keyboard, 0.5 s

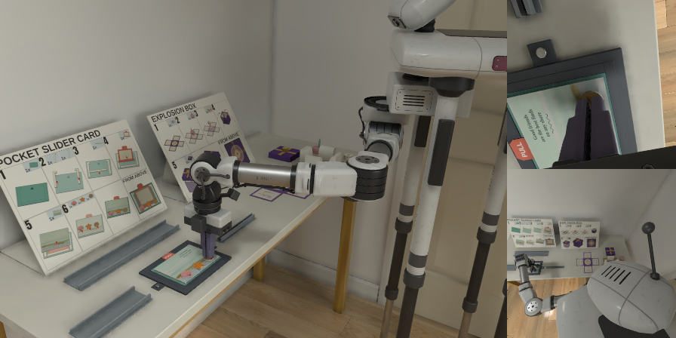R -104 620 967, 0 100 0, 84 0 -53, 2. Base. Camera 1451, 1 38 93, 100 -1 0

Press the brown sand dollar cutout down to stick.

> f4 x2
